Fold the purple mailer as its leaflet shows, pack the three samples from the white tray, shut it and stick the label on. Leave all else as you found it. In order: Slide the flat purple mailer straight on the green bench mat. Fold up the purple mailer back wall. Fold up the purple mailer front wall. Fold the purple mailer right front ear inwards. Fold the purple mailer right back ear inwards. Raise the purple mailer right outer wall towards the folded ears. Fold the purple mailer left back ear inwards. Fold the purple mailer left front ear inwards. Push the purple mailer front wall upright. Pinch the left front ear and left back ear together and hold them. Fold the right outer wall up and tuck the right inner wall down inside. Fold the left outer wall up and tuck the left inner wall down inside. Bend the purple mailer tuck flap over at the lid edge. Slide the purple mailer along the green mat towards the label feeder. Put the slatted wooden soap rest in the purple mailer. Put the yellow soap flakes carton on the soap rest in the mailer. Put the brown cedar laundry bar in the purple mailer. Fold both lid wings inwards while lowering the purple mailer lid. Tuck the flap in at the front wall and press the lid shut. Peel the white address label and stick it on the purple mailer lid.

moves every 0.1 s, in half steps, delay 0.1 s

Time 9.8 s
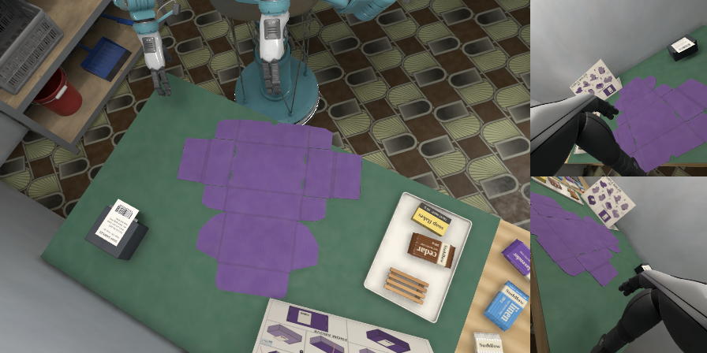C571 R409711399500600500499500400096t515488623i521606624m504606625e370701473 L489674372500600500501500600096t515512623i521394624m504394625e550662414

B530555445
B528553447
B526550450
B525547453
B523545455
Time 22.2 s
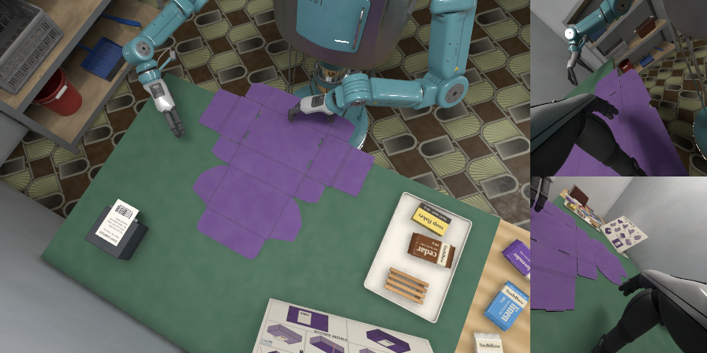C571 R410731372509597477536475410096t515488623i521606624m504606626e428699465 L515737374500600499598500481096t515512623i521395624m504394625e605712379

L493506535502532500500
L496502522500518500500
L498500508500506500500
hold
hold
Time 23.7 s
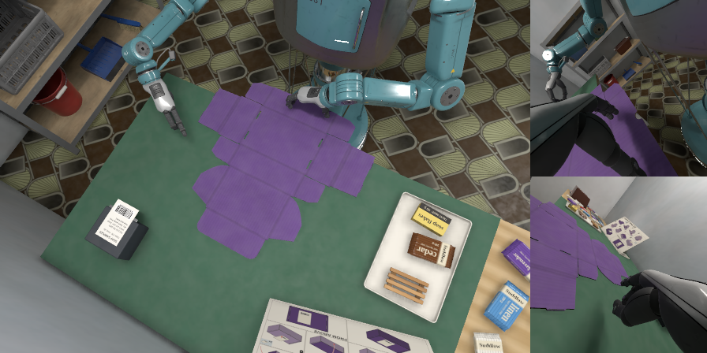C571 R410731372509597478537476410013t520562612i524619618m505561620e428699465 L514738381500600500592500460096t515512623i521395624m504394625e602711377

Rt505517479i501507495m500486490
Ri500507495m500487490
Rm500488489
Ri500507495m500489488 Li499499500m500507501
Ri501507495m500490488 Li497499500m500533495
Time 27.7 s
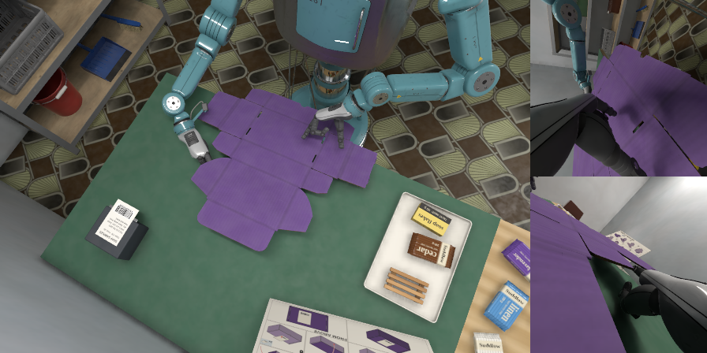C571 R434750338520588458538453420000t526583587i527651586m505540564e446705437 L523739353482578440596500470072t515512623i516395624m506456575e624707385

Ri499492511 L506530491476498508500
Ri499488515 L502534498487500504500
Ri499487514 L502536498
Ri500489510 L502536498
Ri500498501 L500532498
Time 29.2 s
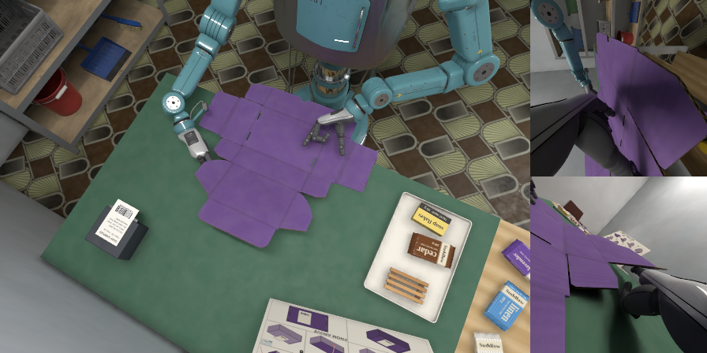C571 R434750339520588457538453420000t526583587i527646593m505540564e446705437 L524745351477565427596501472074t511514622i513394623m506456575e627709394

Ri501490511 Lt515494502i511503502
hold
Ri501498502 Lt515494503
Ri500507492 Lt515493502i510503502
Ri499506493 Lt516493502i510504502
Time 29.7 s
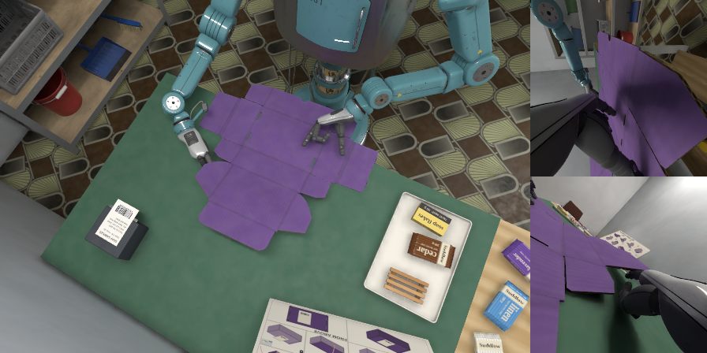C571 R434750339520588458538453420000t526583587i527636605m505540564e446705437 L524744350478565427596501472074t513514622i515393623m506456575e627709394

Ri498507492
Ri499508490
Ri500509488 Lt517493502
Ri502508488
Ri504505493 Lt515492503i509505502
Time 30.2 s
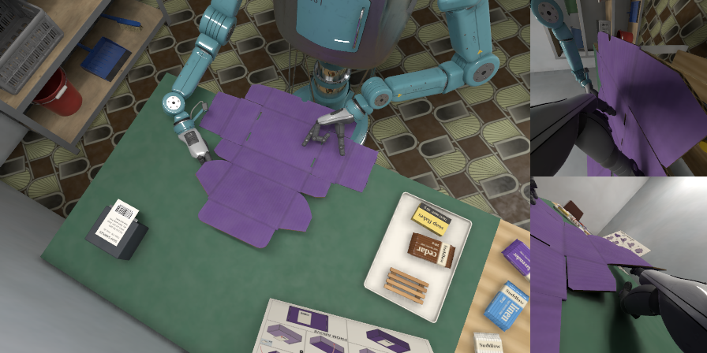C571 R434751339520588458538453420000t526583587i525647592m505540564e446705437 L524744350478564427596501472074t514514622i516393623m506456575e627709394

Ri505500500 Lt514491503
Ri505495507 Lt513491503i509506502
Ri505494508 Li509508503
Ri504494508 Lt514491503i509509503
Ri500493508 Lt514490503i509511503
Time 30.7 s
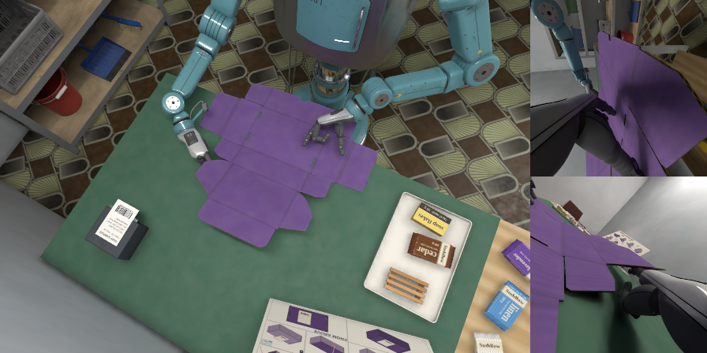C571 R434750338520588457538453420000t526583587i530643597m505540564e446705437 L524744350477565427596501472073t514513622i516393623m506456575e627709394

Ri497495506 Li508512504
Ri494499500 Li508514504
Ri494505493 Lt515489503i508515504
Ri495506493 Li508516504
Ri498506493 Lt516488503
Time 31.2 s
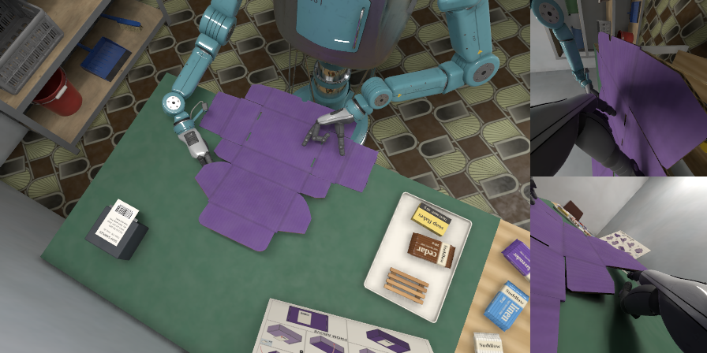C571 R434750339520588458538453420000t526583587i523639603m505540564e446705437 L524744350477564427596502471074t514514622i516395623m506456575e627709394

Ri503505494
Ri508505494 Lt516486503
Ri513504494 Lt516486504
Ri514504494 Lt515485504
Ri513503493
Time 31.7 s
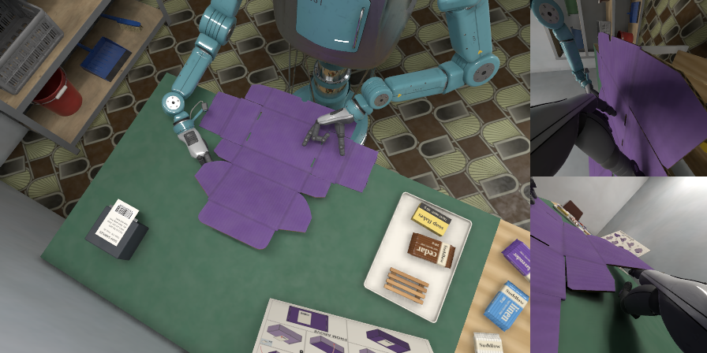C571 R434750339520588458538453420000t526583587i529644597m505540564e446705437 L524744350477564427596501471074t514514622i516395623m506456575e627709394

Ri507504493 Lt515485504
Ri499505493 Lt515484504i507515504
Ri490506493
Ri487506492
R503494486500490500500i487505492 Lt515484504
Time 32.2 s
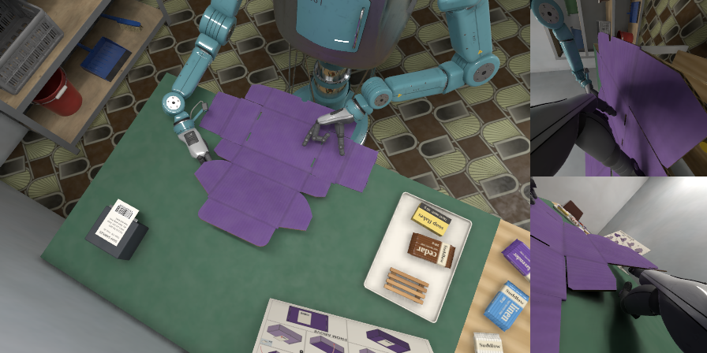C571 R434750339520588458538453420000t526583587i528647593m505540564e446705437 L524744350477564427596501471073t514514622i516395623m506456575e627709394

R505484473500478500500i489504492
R508462479502470500500i497503494 L506530501t515484504
R510440502502466502500i508503495 Lt515483504
R510432524505466505500i514503496
R511434539509466508500i514503496 Lt516483504
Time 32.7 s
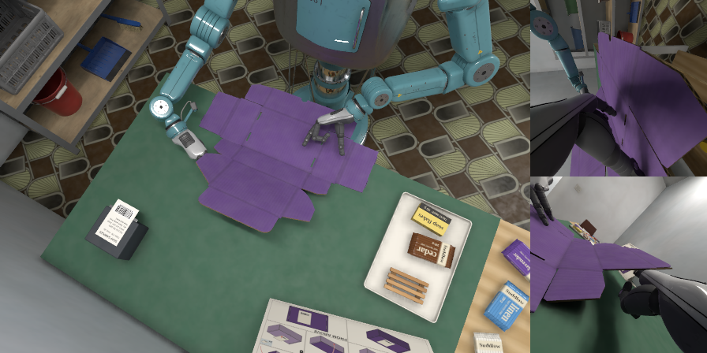C571 R436741337528589464555454431000t526583587i520649589m505540564e442697428 L524744350477564427596501471073t514513623i516395624m506456575e627709394

R512446543512466512500i514501496
R510456543515468517500i514497502 Lt516482504
R510464545517470520500i509491510
R513470547518472522500i500488515
R515478550518478524500i490488514
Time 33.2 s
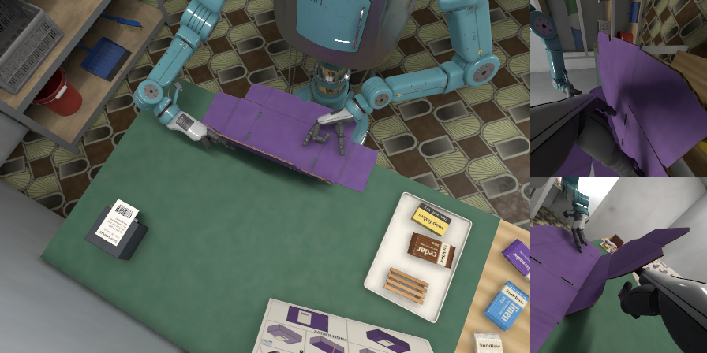C571 R439728350523596483578472445000t526583587i537645593m505540564e435694432 L524744350477564427596501471072t514513623i516395623m506456575e627709394

R516484552517482528500i486490511
R521492559519486530500i486494506
R528500565518488532500i488500500
R530520565517492530500i497506494
R529540561515496527500i510512487
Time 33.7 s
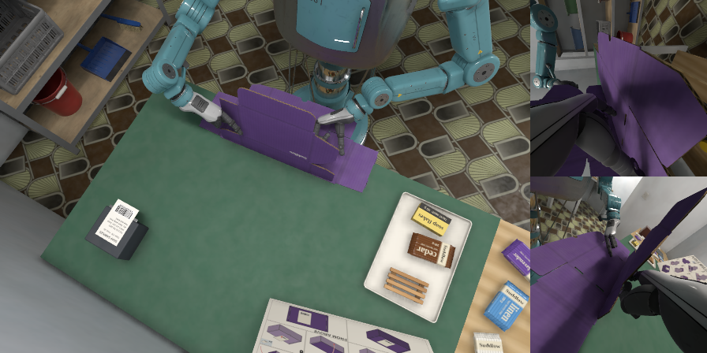C571 R443725366497600501589503454000t526583587i514637603m505540564e431694440 L524744350477564427596501471072t515513623i516395624m506456575e627709394

R522552543510498520500i515512486
R514552523506498511500i515511485 Li506515504
R505538507503500505500i515505491
Ri513497503
Ri511487516
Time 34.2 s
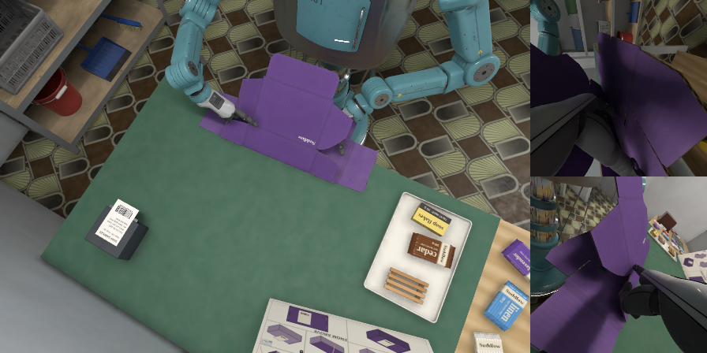C571 R447736375485599507587516454000t526583587i529653583m505540564e431699448 L524744350477564427596501471072t514513623i515395624m506456575e627709394

R502504500i507488516
Ri502488515
Ri497488515
Ri494488514
Ri492488514
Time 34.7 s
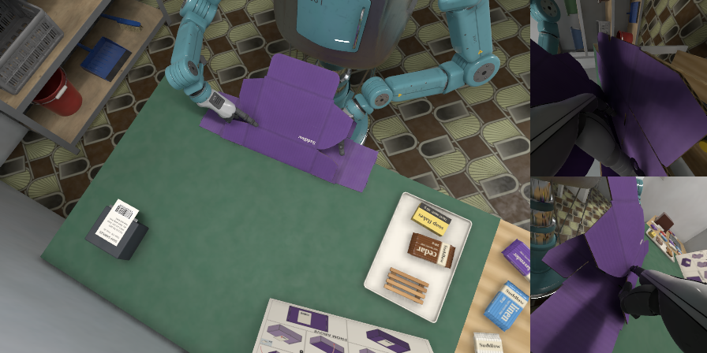C571 R448735374487599507587515453000t526583587i529648591m505540564e431699448 L524744350477564427596501471072t514513623i515395624m506456575e627709394

R493492497502496502500i493487514
R492470490500496500500i498486513
R482454466496498491500i504488511
R471448439490500478500i510497502
R465464426485502471500i514508492
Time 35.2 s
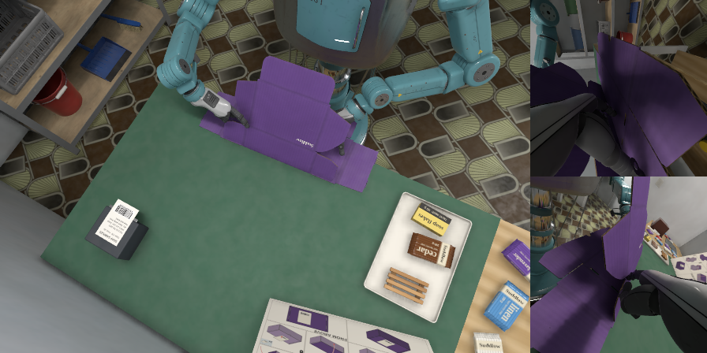C571 R445728370493600504588509454000t526583587i523632607m505540564e430697445 L524744350477564427596501471072t514513623i515395624m506456575e627709394

R469486429481506470500i514512487
R474506436481512470500i508512486 Lt515482504
R475516440481514470500i499511485
R455526457483520474500i492504496
R430536480485526481500i491498504
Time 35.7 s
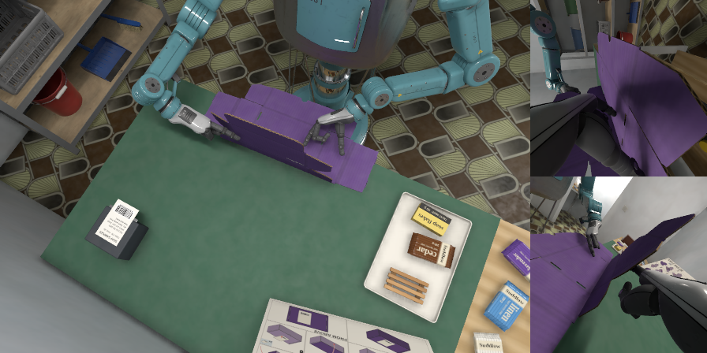C571 R439727353520597488582476448000t526583587i535648589m505540564e433693434 L524744350477564427596501471072t514513623i515395624m506456575e627709394

R411534515488530488500i494495508 L504518501
R408524545491532492500 L504504501
R427518571493528493500 L502486500t515484503
R456514589493520493500i499499501 L500472500507500497500t512489502
R486510603493508495500 L484468501515500495500t508495501i501503501
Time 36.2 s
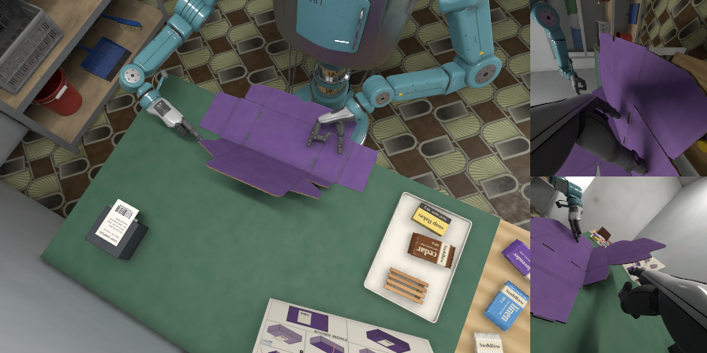C571 R418734362526593473563463432000t526583587i527644596m505540564e430696443 L524741350479566428596500471053t524500626i521408627m506456575e627708392

R507508609495500495500 L465476503526502491500t496507499i496489498
R522512608495498495500 L452488505535504488500t488513497i494486497
R526516607495496495500 L450494505537504487500t488513497i495489497
R533524604497496495500 L450494505539504487500
R540534599497498495500 L450494505539504487500i499498499
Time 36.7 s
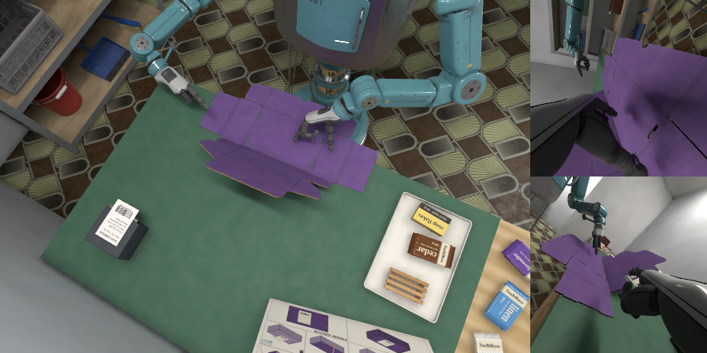C571 R422736391529590467561456434000t526583587i527643597m505540564e433703473 L515738352484584449595499469068t517510624i516395624m506456575e615709380

R547544593497498495500 L451496503537504487500
R550550589497498495500 L451498503537504489500
R552552588497500495500 L451498503537504489500
R552552588497500495500 L449496502537504489500
R551562571495498495500 L453496503535504488500
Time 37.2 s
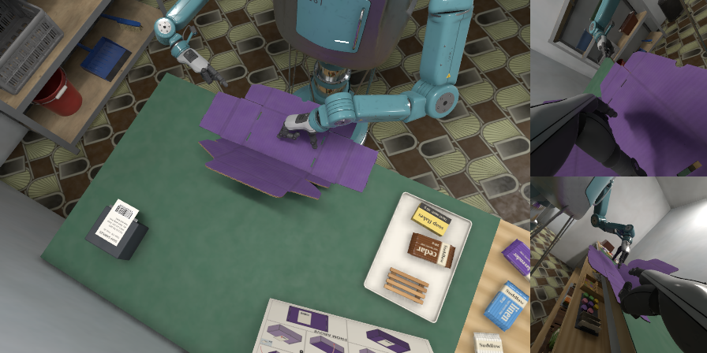C571 R435748415532588464559452436000t526583587i527643597m505540564e446706495 L502737354494598481594499465070t516512623i515398625m506456575e595707369

R552578549495498493500 L457498502531504490500
R544576525 L471500501520504494500
R533562508499500496500 L488500500509502498500
R518538501498500498500
hold
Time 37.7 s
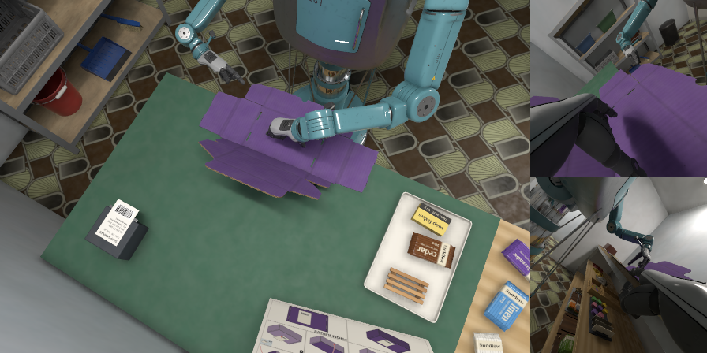C571 R446765424536585461557447438000t526583587i527643597m505540564e458709500 L494737355500600500592500462070t516512623i515398625m506456575e581704365

hold
R500500500
hold
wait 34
R514516490 L500514500
R530530481 L498528500500498500500
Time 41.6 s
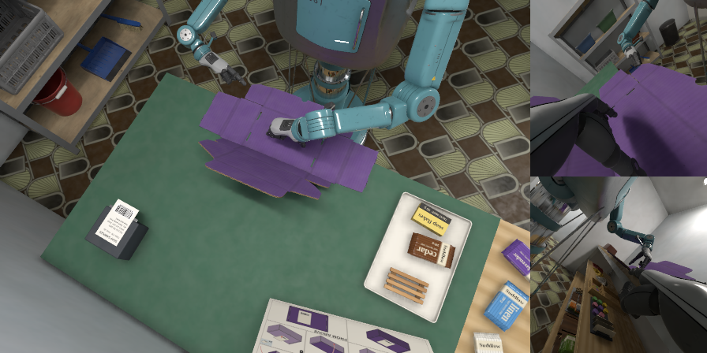C571 R446766424536585461558447438000t526583587i527643597m505540564e458710500 L494737355500600500593500462070t516512623i515398625m506456575e581704365

R550524471 L498532500
R568510464 L498526500
R579502462 L500522500
R581500463 L500520500
R576492466 L502520500
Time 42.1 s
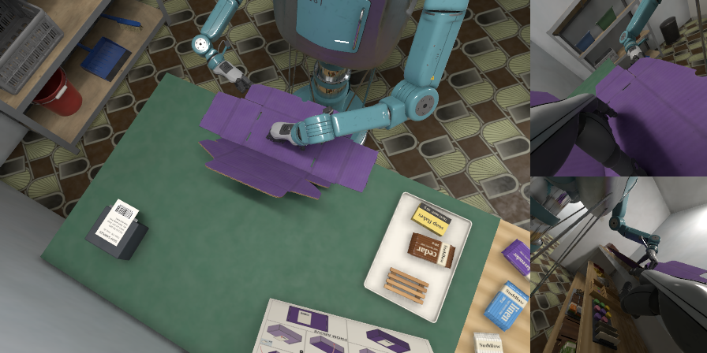C571 R461770416536585461558447438000t526583587i527643597m505540564e466713497 L494743355500600500593500463070t516512623i515398625m506456575e581705367

R566484474502498502500 L502526500t499500500i500496499
R539464489505498505500 Li500495498
R512444500507500507500 L504526499t499498501
R498434500509500508500 Li500495498
R495432493511500508500i501501498 Li501496499
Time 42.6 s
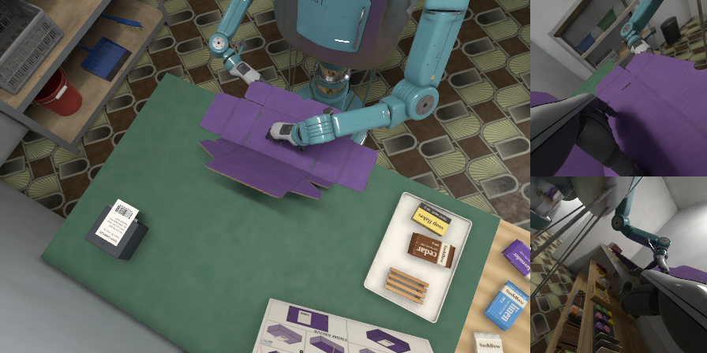C571 R474763412533588464560452436000t526583587i526643598m505540564e472713501 L494744356498600500593501463073t515514622i515396624m506456575e581706367

R489432482514498513500i502503496 Lt499496501i501496499
R487434473515498515500i502505494
R483440464519496518500i500505494
R479446459521494518500i498505495 Lt499496502
R475452452522492521500i495504496m500501500 Li501499500
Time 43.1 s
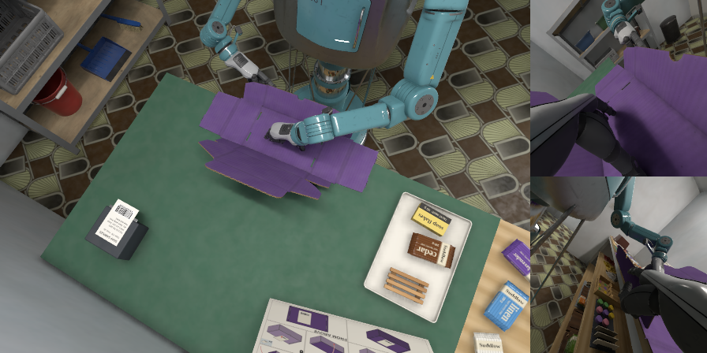C571 R471747408521595477567469432000t526583587i530644596m505540564e462711500 L494744356499600499593500463074t515514622i515393623m506456575e581706367

R471458448524490523500i492502498 Lt499495502
R472468444524488525500i490500500
R473476442522486525500i490500499m500500501
R475486438522486525500i493503495 Lt499494502i501500500
R478496437520486524500i498505493
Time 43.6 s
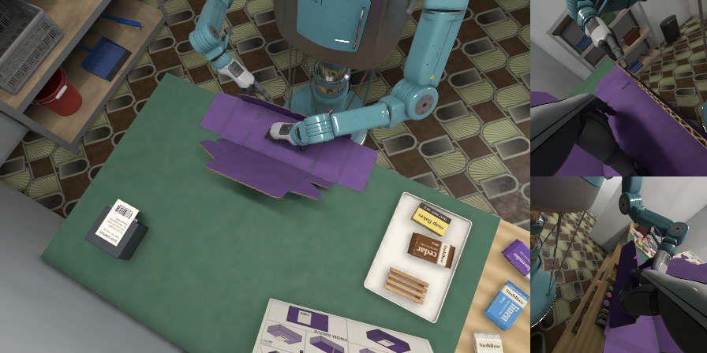C571 R464737396501600498578498438000t526583587i523645596m505541564e445711476 L494744356500600499593500463074t515514622i515393623m506456575e581706367

R481510441515488519500i502505493m500499500 Lt499494502
R485518452510492512500i506504493 Li501501501
R491514472507496507500i508503494m500500499 Lt499493502
R494508487i506498501 Li501502501
Ri499490513 Li502502501
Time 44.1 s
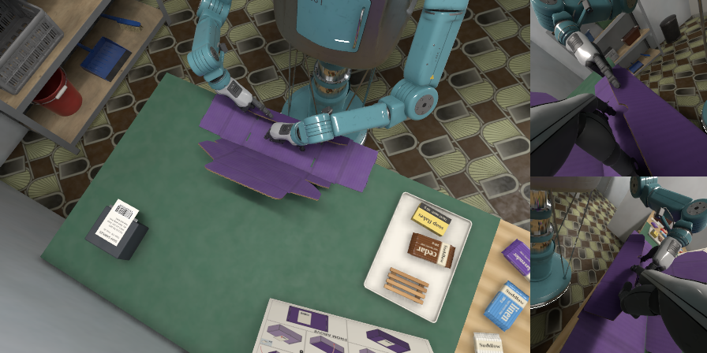C571 R460738384486599509583516447000t526583587i531650587m505540564e440708457 L494744355500600499593500463074t515514623i515393623m506456575e581706367

R498506498i492489514 Lt499492502
Ri486491512
R495506503502502502500i486492510 Li501503501
R499500516498506498500i486493508
R502492533495512493500i486494507e509510547 Lt500491502
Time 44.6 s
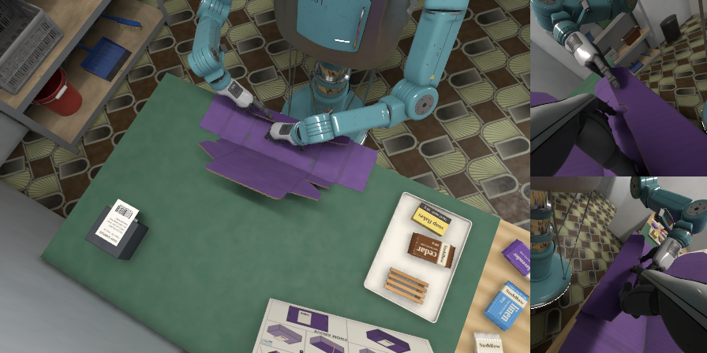C571 R460737384487599508584516447000t526583587i528647592m505540564e441708457 L494744355500600499593500463074t515513622i515393623m506456575e581706367

R509496549490516486500i490495506 Lt499491503i501504502
R516504556486518479500i498495506
R518516556483518474500i508496506 Lt499490503i501505501
R518524552483516474500i513497504
R521532551480514476500i514500499
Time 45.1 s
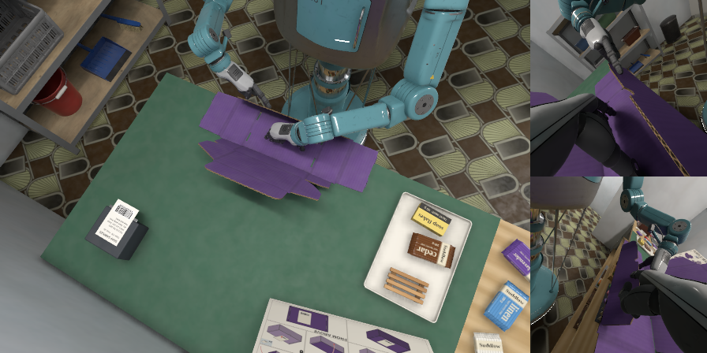C571 R464737396502600497577496437000t526583587i520641600m505540564e445711477 L493744355499600499593500463073t515514623i515394623m506456575e581705367

R521538549478514475500i512504494e565498596 Li501503501
R521538541482510478500i501505493 L506524499t499489503
R517536530485508483500i495506493
R507522516i493504496 Lt499488503i502503501
R501510504496502497500i496504495
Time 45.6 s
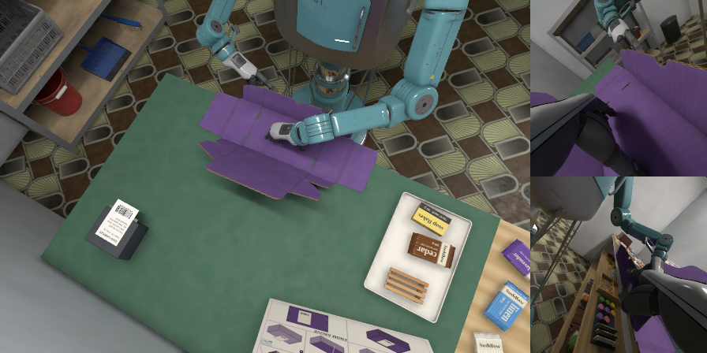C571 R471745407521595479567470432000t526583587i531642599m505540564e459710499 L493744355499600499593500463073t515514623i515395624m506456575e581705367

Ri498502497
hold
Ri500502498 Lt499487503
hold
Ri500502497 Lt499487504
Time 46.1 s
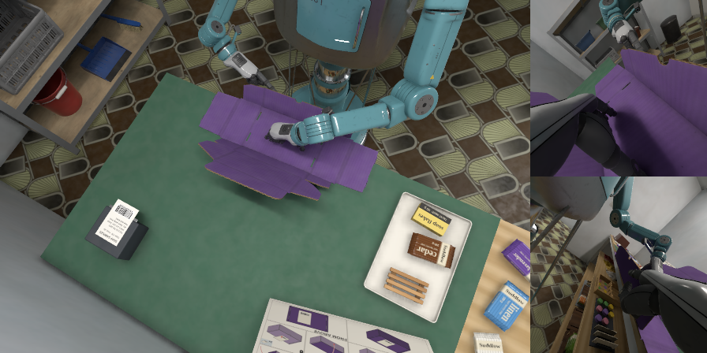C571 R471747408522595477566468432000t526583587i527643597m505540564e461710501 L493744355499600499593500463073t515514622i516395624m506456575e581705367

Ri500499501 Li501503501
Ri500498502 Lt499486504
hold
Li501502501
hold
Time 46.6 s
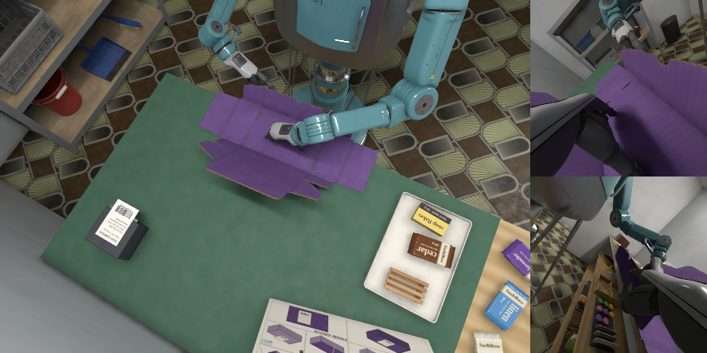C571 R471747408522595477566468432000t526583587i527644597m505540564e461710501 L493744355499600499593500463072t515513623i516395624m506456575e581705367

R500502500 L506524501 B501499501
R503502505 L509524506502502498500t498486504 B503497503
R508500510500502500500 L510524510502504498500i500504502 B505495505
R512500512500504500500 L512524512 B507493507
R515502515502504500500 L513524515502504500500i501505502 B508492508
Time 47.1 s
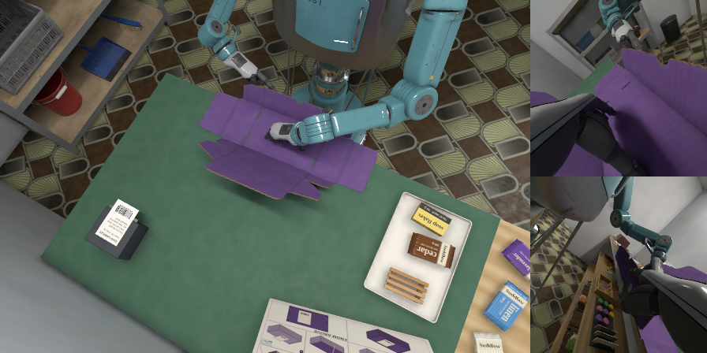C571 R471746408522595477566468432000t526583587i527643597m505540564e460710501 L494744355500600499593500463072t515512623i515393623m506456575e581706367

R515502515 L513524515502506500500i501506502 B509493509
R512502512500502498500 L512524512 B507494507
R509500506 L509524508t499486503i501506502 B505496505
R504500503500502500500
hold
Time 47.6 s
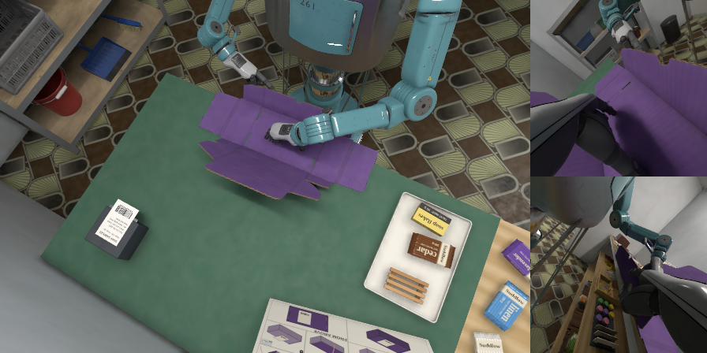C571 R470747407522595477566468432000t526583587i527643597m505540564e457708501 L493744355500600499593500463073t515513623i516393623m506456575e581707367

Li500507502
hold
hold
L498502498500500500500i500508503
Lt499485504
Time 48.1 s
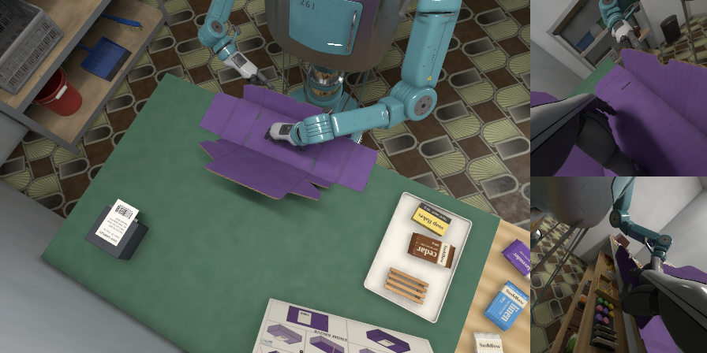C571 R471747408522595477566468432000t526583587i527643597m505540564e457708501 L494744355500600499593500463072t515512623i515393623m506456575e581707367

Lt499489503
L502506500t499494502
Lt500496501
Lt500497500i500502500
Lt500499500i500501500
L502514498t501500500i500499500
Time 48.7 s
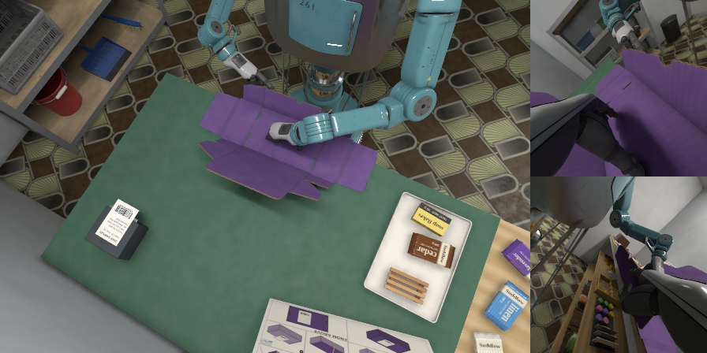C571 R470747407522595477566468432000t526583587i527643597m505540564e457708501 L493743355500600499593500463063t514505625i515399625m506456575e581706367

L504520499t501501500
L508524500502502498500t501501500i500496499
L508530500t501501500i500496499
Lt501502499i500495498
Lt500503499
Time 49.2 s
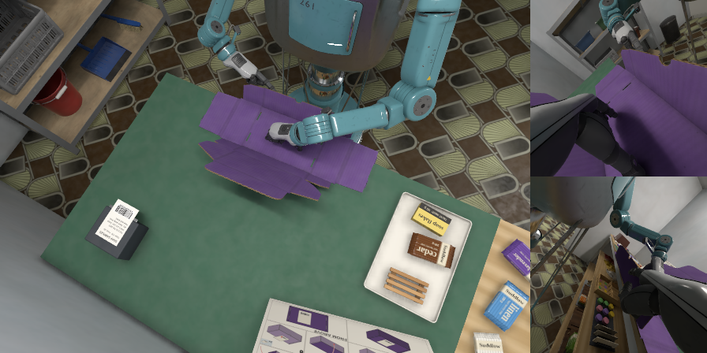C571 R471747408522595477566468432000t526583587i527643597m505540564e457708501 L493744355500600499593500463065t515508624i515398625m506456575e580706367

Li500494498
L511530498t501504499i501493497
Li501492497
Lt501505499
L511528498i501494498
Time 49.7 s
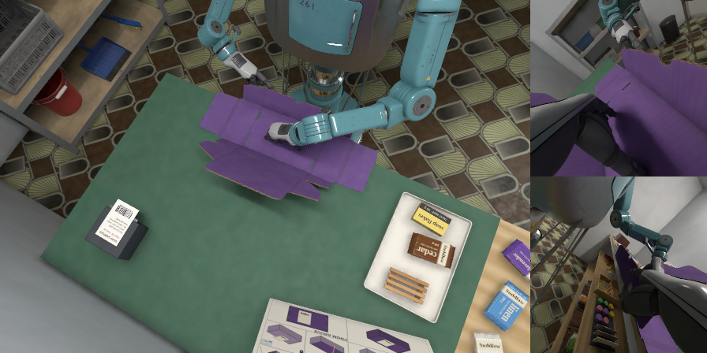C571 R470747408522595477566468432000t526583587i527643597m505540564e457708501 L493744355500600499593499463068t515509624i515396624m506456575e580706367

Lt501505498
Lt501506498i501494498
Lt502506498
R489498502504500503500 Lt501506498
R472498509507500507500 Lt503507497i501498499
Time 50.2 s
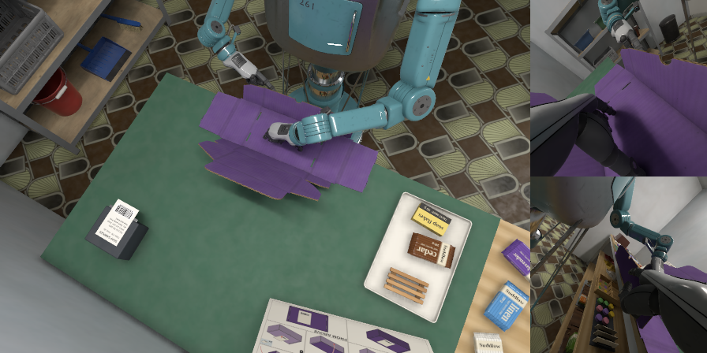C571 R470747408522595477566468432000t526583587i527643597m505540564e457708501 L493744355500600499593499463071t514510624i515392623m506456575e580706367

R456496516510498510500 Li501499500
R447496520512498511500 Lt502507497i501500500
R443494522514498513500 Lt501507497
R443496522514498513500 Lt502508497i501500500
R444496518512498512500e467484500 Lt504508497
